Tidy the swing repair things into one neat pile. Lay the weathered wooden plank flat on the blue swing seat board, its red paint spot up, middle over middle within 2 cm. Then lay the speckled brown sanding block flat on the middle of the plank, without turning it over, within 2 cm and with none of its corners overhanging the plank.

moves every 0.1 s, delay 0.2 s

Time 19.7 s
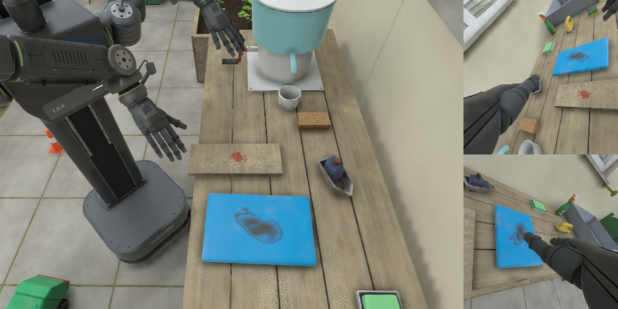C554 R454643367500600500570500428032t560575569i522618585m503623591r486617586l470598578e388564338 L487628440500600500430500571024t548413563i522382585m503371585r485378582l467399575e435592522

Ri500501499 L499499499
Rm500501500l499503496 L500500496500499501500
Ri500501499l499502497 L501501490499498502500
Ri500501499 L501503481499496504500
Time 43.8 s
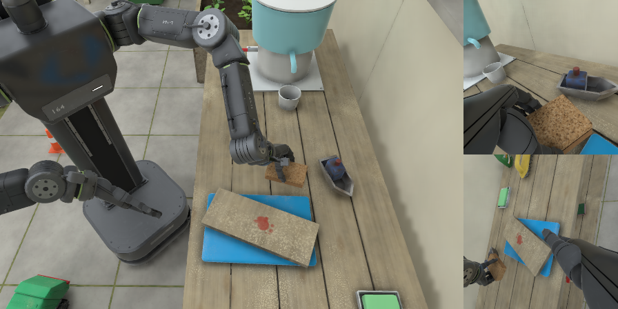C554 R450647338576512564534576445024t547587563i522621581m504626590r485622582l466605570e339612300 L534676362535591478456495410057t515494605i517424607m503425605r490426602l477424592e488603417

L463502440499505500500e461518448
L465504444499505500500t495470494l501501500e459523450
L471509455e462527460
L479512467e469529469
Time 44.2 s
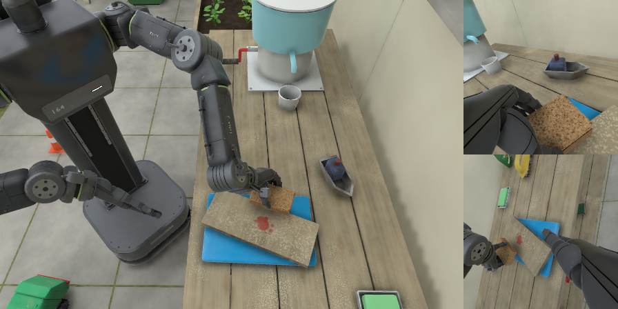C554 R450647338576512564534576445024t547587563i522621581m504626590r485622582l466605570e338613300 L523677342533591476451495413057t515494605i517424607m503425605r490426602l477425592e477605400

L487511481
hold
Lt494469494
hold
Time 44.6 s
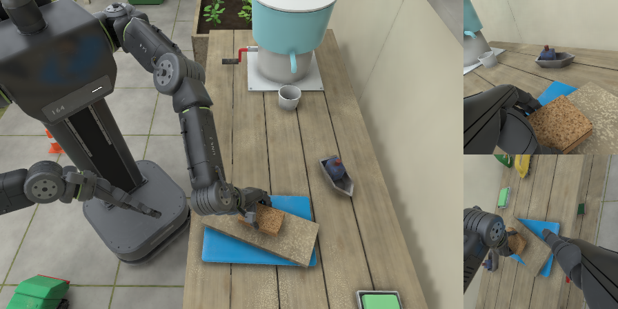C554 R450647338576512564534576445024t547587563i522621581m504626590r485622582l466605570e338613300 L516680331533591475449494414057t514494605i517424607m503425605r490426602l477425592e467613389

hold
hold
hold
hold
L501499503
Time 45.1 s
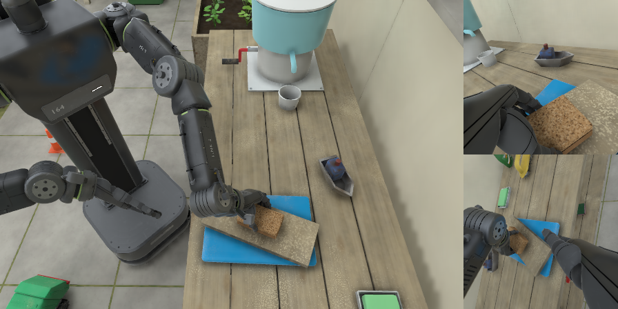C554 R450647338576512564534576445024t547587563i522621581m504626590r485622582l466605570e338612300 L516681331533591474449494414057t513494605i517424607m503425605r490426602l477424591e466614388

hold
L501499503
L500499503
hold
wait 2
